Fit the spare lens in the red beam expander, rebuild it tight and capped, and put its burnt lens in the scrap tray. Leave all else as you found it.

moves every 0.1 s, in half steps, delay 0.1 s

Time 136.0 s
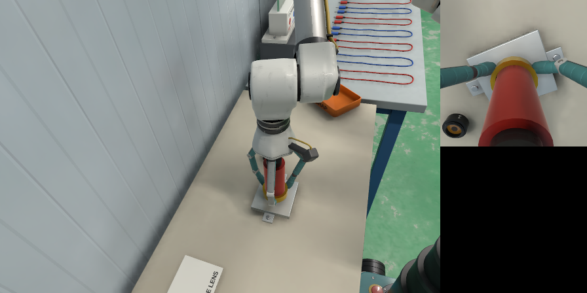C544 R509644355500600500404500473050t500470698i527516699m472516699e543535432

R499498498500650500500
R499498498500650500500t500536488
R499498498500652500500e503498501
R499498498500652500500
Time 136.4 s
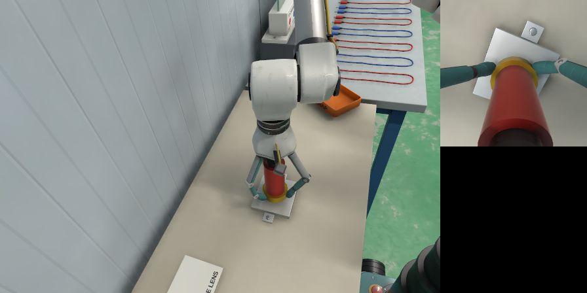C544 R509644355500600500413500549050t500470698i527516699m472516699e543534431

R499496498500644500500e503496501
R500496500500606500500
R502496499500564500500
hold
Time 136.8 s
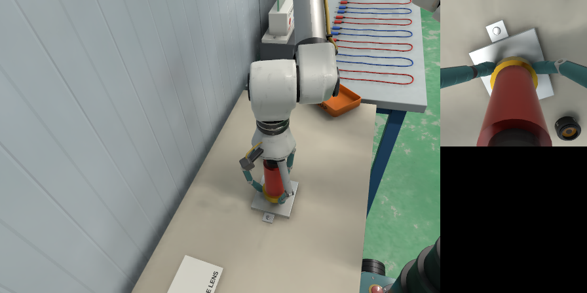C544 R509644355500600500470500595050t500469698i527516699m472516699e543534431

hold
hold
hold
R502496499500498500500t500527492i464479486m536479486
Rt500509498i487493497m513493497
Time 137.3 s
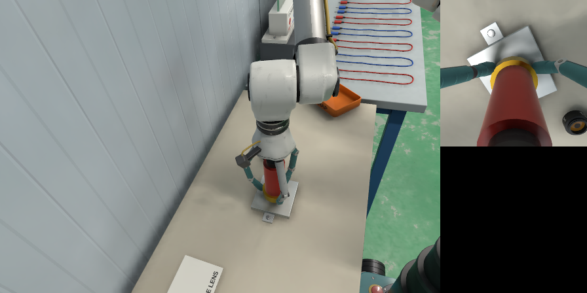C544 R509644355500600500482500598050t500469698i527516699m472516699e543534431

R502496499500496500500t500499500i501500500m499500500
R502498499500494500500t500499500i501501500m499501500
R502498499500486500500t500499500i501501500m499501500
R501498497500472500500t500499500i501501500m499501500
